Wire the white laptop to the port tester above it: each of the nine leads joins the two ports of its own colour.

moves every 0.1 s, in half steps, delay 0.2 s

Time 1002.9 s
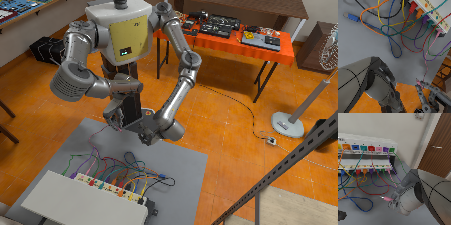C549 R439694391523591465418499442000t517540634i517560635m507549568r489546560e420598369 L469690386428521566502405532016t516472622i518426624m507453580r489456571e530630445

R471474414498554495500t502525489 L548368548446536484500e591396557
R474484398499552497500t502525489 L538370557448536483500e578398564
R477490393498550499500t502525490 L533370563448538483500
R477492391498550499500t502525490 L530372564449546481500
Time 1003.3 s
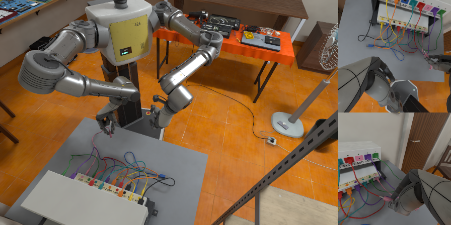C549 R433687377513590459403504476000t517540634i517560635m507549568r489546560e401589368 L483666393450556566503425566016t516472622i518426624m507453580r489456571e552608455

R478490389498550499500t502525490e475502502 L528368568446554478500
R477492388498550499500t502525490e494508499 L526372569447562476500
R478492393498544499500t502525489 L525374571449566472500
R479494402498534499500t502525489 L525374571448568470500
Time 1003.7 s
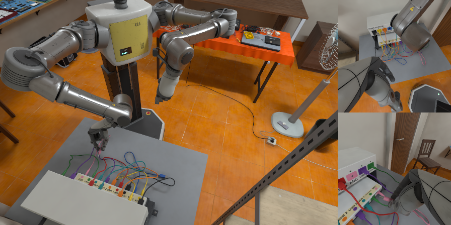C549 R427685354498590457401504513000t517540634i517560635m507549568r489546560e390588369 L491640404479585549519454587016t516472622i518426624m507453580r489456571e564588471

R479494420497522501500t502525489 L527376572450568470500
R483496442497510501500t502525490 L530376573447568471500
R491496467t502525490 L532382574449566472500e533470596
R499498488t502525490 L532388570453564472500e529478595
